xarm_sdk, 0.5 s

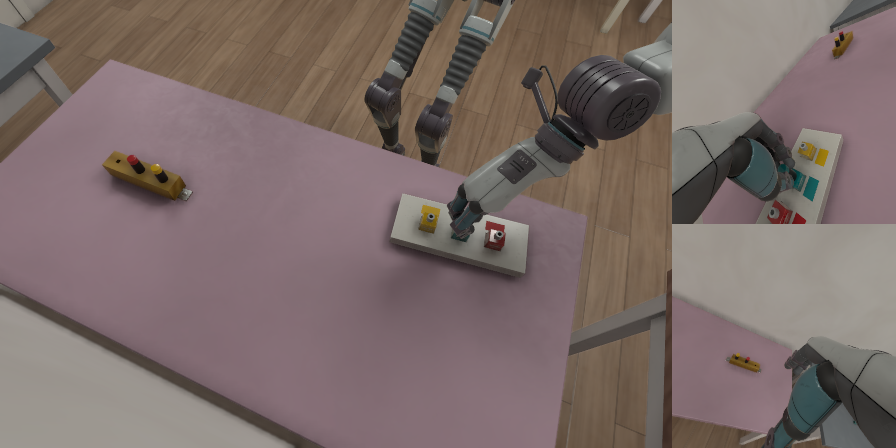R 624 -309 409, 0 0 -100, 100 0 0, 119, tips 21 -14 152, 30 130 154, 6 130 155. L 632 384 79, 1 0 -100, -94 33 -1, 5, tips 21 -46 153, 36 -70 155, 10 -72 154. Camera 1023 396 648, -37 -29 -88, -60 80 -1
right.set_servo_cartesian([624.5, -308.9, 408.9, 180.0, 0.0, 90.0])
right.set_gripper_position(850)
right.move_thumb(21.3, -13.6, 151.9)
right.move_index(29.9, 129.6, 153.6)
right.move_middle(5.7, 130.3, 154.5)
left.set_servo_cartesian([632.1, 383.6, 79.0, -179.4, 0.4, -109.2])
left.set_gripper_position(35)
left.move_thumb(21.4, -45.6, 153.1)
left.move_index(35.8, -70.3, 154.6)
left.move_middle(9.8, -71.6, 154.5)

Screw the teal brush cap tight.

right.set_servo_cartesian([624.9, -308.9, 408.8, 180.0, 0.0, 90.0])
right.move_thumb(21.2, -13.5, 151.9)
left.set_servo_cartesian([633.6, 384.1, 74.3, -179.4, 0.1, -137.7])
left.set_gripper_position(0)
left.move_thumb(25.1, -79.1, 138.3)
left.move_index(31.0, -54.0, 147.9)
left.move_middle(8.0, -55.5, 146.3)
